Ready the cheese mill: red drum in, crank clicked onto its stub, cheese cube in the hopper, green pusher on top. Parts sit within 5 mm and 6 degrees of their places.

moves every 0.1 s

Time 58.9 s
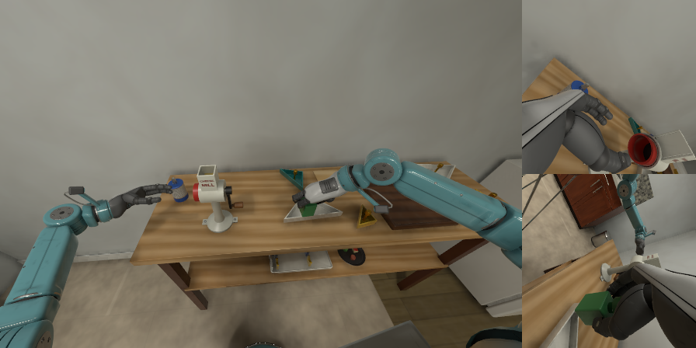C541 R533601335492591540401498485033t515523624i521571625m504571625e616569280 L420602342600500508507462408062t515491624i521415626m504415625e402594249 E486541

R450453506502501503500
R449455507502501503500
R447457507502502503500
R445458507502502502500
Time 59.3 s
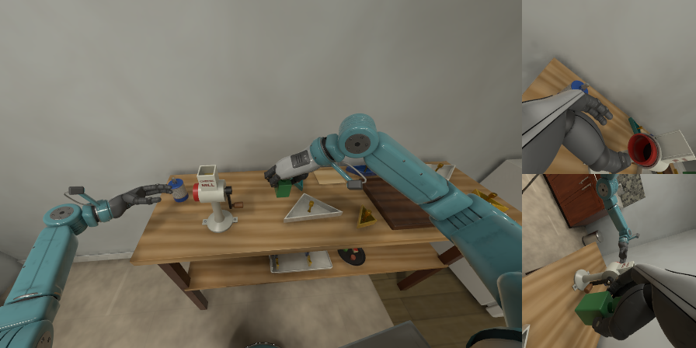C541 R512582338490590543401495487033t515523624i521571625m504571625e598572298 L420602342600500508507462408062t515491624i521415626m504415625e402594249 E486541

R444460507502501503500
R443462507502501503500
R442466507502502503500
R440469508503502503500
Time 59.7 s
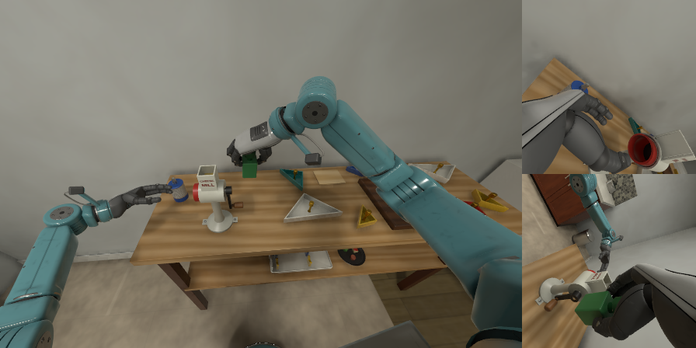C541 R491568340488589545401492489033t515523624i521571625m504571625e574566311 L420602342600500508507462408062t515491624i521415626m504415625e402594249 E486541

R439476508503502503500
R440486507503502503500
R451499506502501503500
R469511504
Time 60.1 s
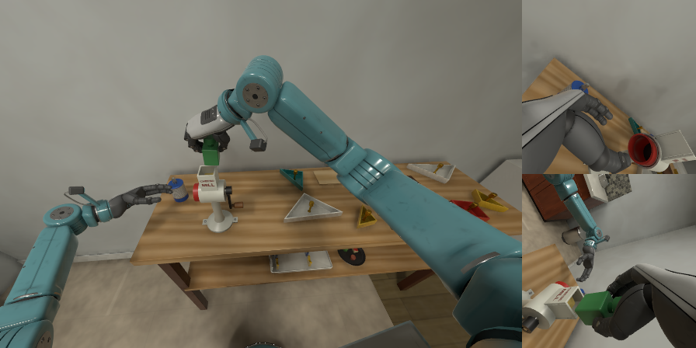C541 R467560343487587548401490491033t515523624i521571625m504571625e553559315 L420602342600500508507462408062t515491624i521415626m504415625e402594249 E486541

R486515503501500502500
R496512502
R499507501
hold
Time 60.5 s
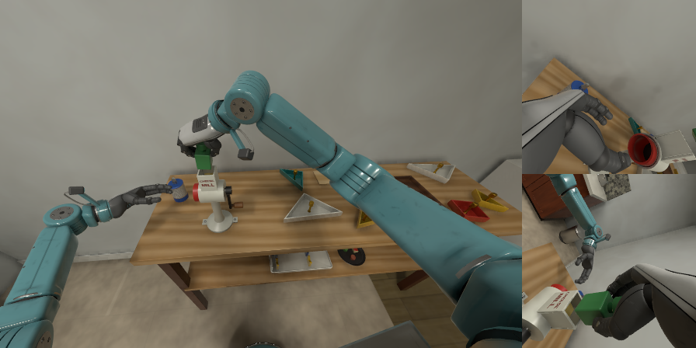C541 R460564345485586549401488491033t515523624i521571625m504571625e551562314 L420602342600500508507462408062t515491624i521415626m504415625e402594249 E486541

hold
hold
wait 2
R500501500
R500503500
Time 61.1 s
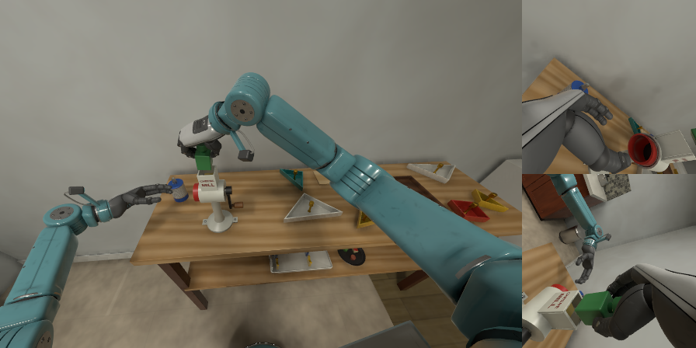C541 R460565345485586549401488491033t515523624i521571625m504571625e551562314 L420602342600500508507462408062t515491624i521415626m504415625e402594249 E486541

R501505500499500499500
R501505500
R500505500
R500504499
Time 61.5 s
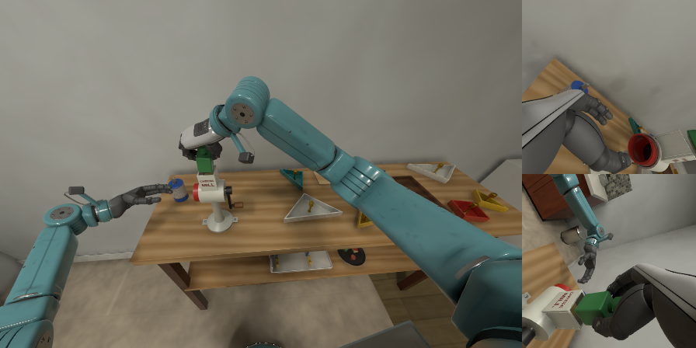C541 R461567345486587548401488491033t515523624i521571625m504571625e551563314 L420602342600500508507462408062t515491624i521415626m504415625e402594249 E486541

R501503499
R502502498
R502501498
R501502499499499499500
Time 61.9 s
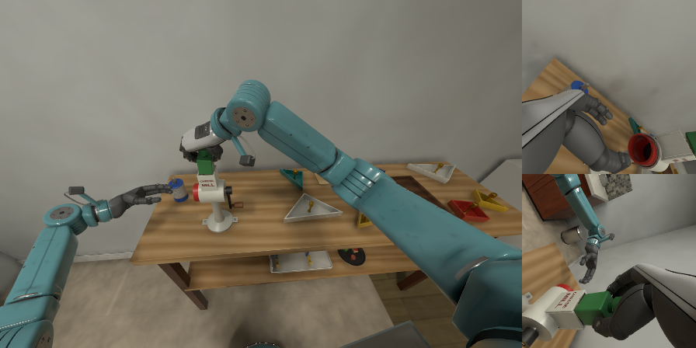C541 R461568344486586548401488491033t515523624i521571625m504571625e552564314 L420602342600500508507462408062t515491624i521415626m504415625e402594249 E486541

R501503500
R500503500498500498500
R499504501497500497500
R498504502496500496500
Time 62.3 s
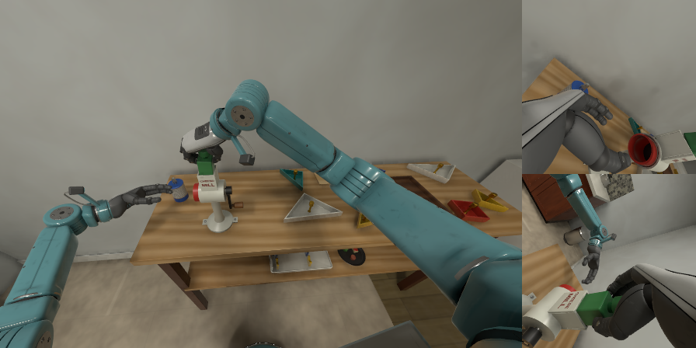C541 R461569344488588546401491491033t515523624i521571625m504571625e551563314 L420602342600500508507462408062t515491624i521415626m504415625e402594249 E486541

R497505503496500495500
R497504503496500494500
R497504503495500494500
R497504502496500495500
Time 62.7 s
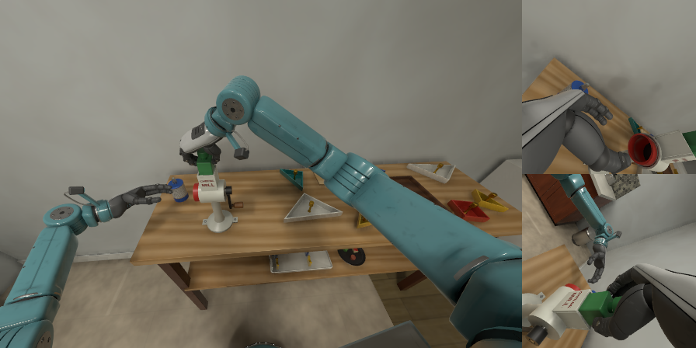C541 R460571345495592540400498491033t515523624i521571625m504571625e547560314 L420602342600500508507462408062t515491624i521415626m504415625e402594249 E486541

R498504502497500497500
R499505501
R499505500
R500504500
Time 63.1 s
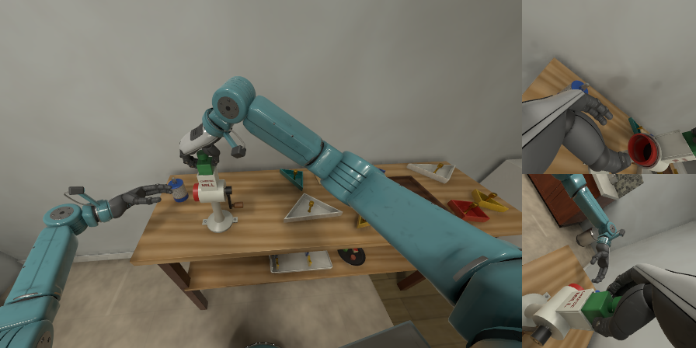C541 R459573345497593537400500491033t515523624i521571625m504571625e545560314 L420602342600500508507462408062t515491624i521415626m504415625e402594249 E486541

R500502500
R500501500
hold
hold
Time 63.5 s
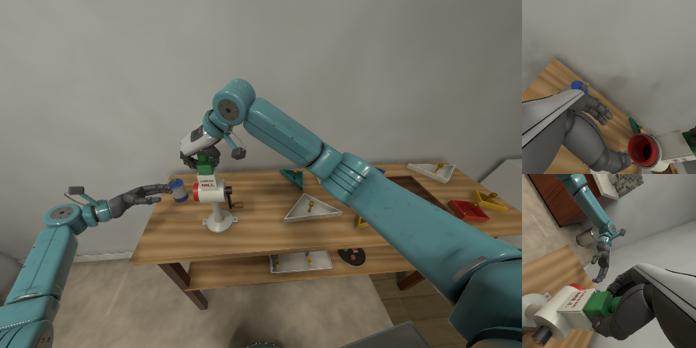C541 R459574345497593537400500491033t515523624i521571625m504571625e545560314 L420602342600500508507462408062t515491624i521415626m504415625e402594249 E486541

hold
Rt501514497i500490498m500495499
Rt500505499i500497499m500498499
Rt500499500i500501500m500501500
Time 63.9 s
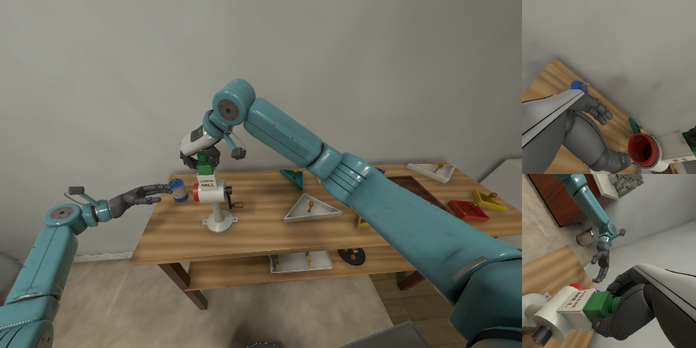C541 R459574345497593537400500491035t515522624i521571625m504572625e545561314 L420602342600500508507462408062t515491624i521415626m504415625e402594249 E486541

Rt500499500i500501500m500501500
Rt500499500i500502500m500502500
Rt500498500i500502500m500502500
Rt500494500i500506500m500506500
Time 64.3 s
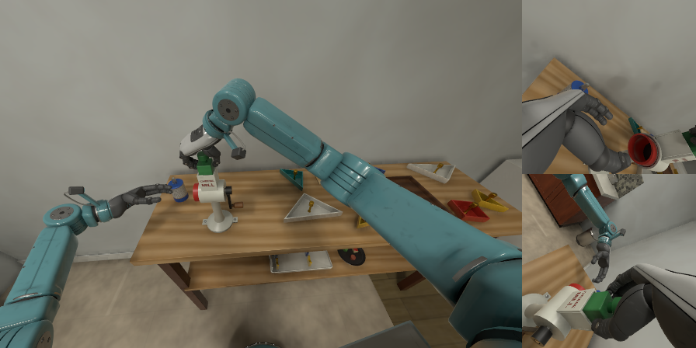C541 R459574345497593537400500491039t515520624i521574625m504574625e545560314 L420602342600500508507462408062t515491624i521415626m504415625e402594249 E486541

Rt500489500i500511500m500511500
Rt500485500i500515500m500515500
hold
hold
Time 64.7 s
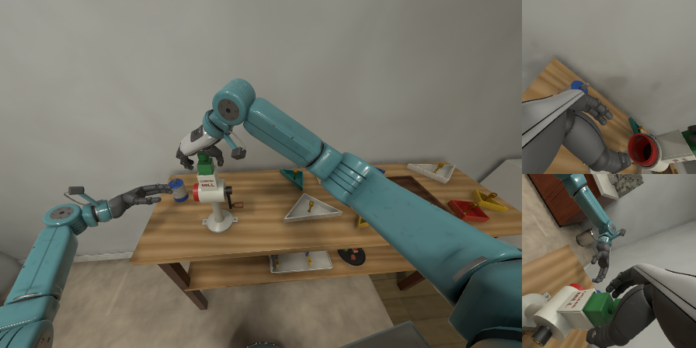C541 R459574345497593537400500491069t515505624i521589625m504589625e545560314 L420602342600500508507462408062t515491624i521415626m504415625e402594249 E486541

Rt500497500
Ri500501500
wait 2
R500498499
R500494498
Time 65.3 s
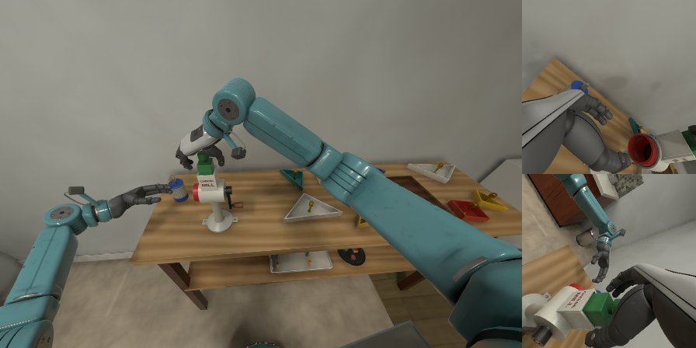C541 R460573345497593537400500491072t515503624i521590625m504590625e545560314 L420602342600500508507462408062t515491624i521415626m504415625e402594249 E486541

R500486495
R501480492
R504475490
R510474490
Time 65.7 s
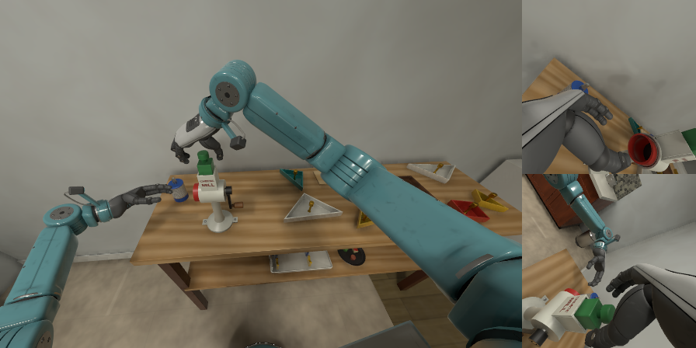C541 R460566342497593537400500491072t515503624i521590625m504590625e545557315 L420602342600500508507462408062t515491624i521415626m504415625e402594249 E486541

R522478493
R533483495
R540488498
R540491499
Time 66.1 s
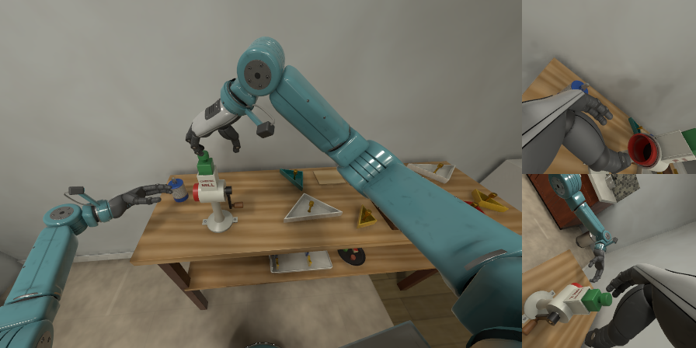C541 R474558340497593538400500491072t515503624i521590625m504590625e553555316 L420602342600500508507462408062t515491624i521415626m504415625e402594249 E486541

R530494500
R518496500500500499500
R508498500
hold
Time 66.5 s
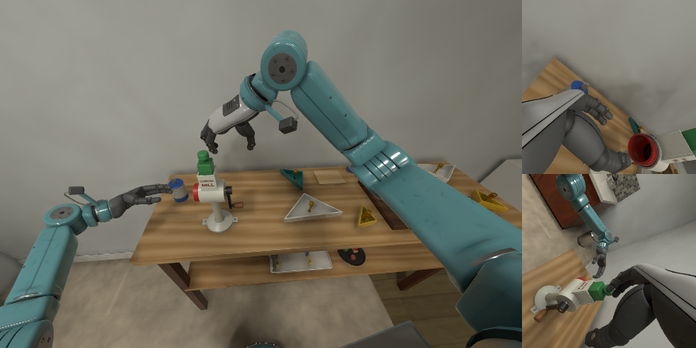C541 R481557340497593538400500491072t515503624i521590625m504590625e560555316 L420602342600500508507462408062t515491624i521415626m504415625e402594249 E486541

hold
hold
hold
hold
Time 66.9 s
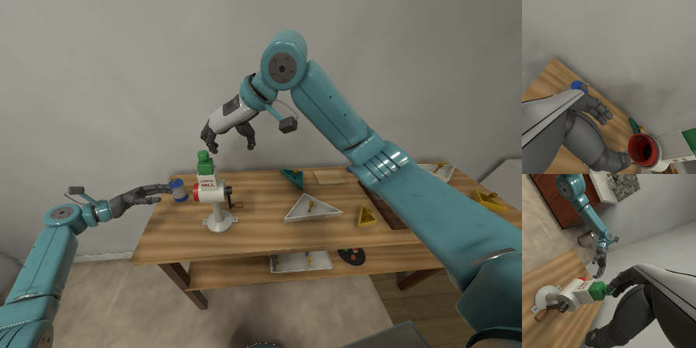C541 R481557340497593538400501491072t515503624i521590625m504590625e560555316 L420602342600500508507462408062t515491624i521415626m504415625e402594249 E486541

hold
hold
hold
hold
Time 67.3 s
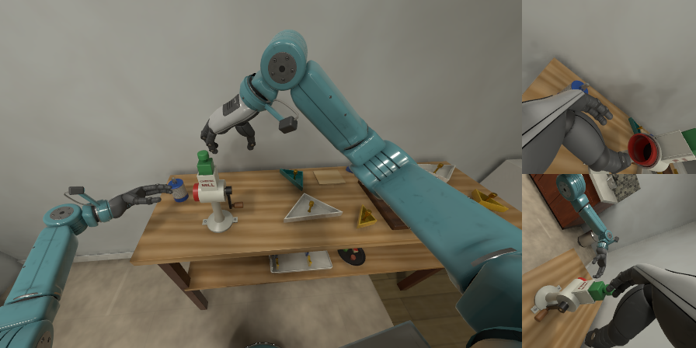C541 R481557340497593538400501491072t515503624i521590625m504590625e560555316 L420602342600500508507462408062t515491624i521415626m504415625e402594249 E486541

done
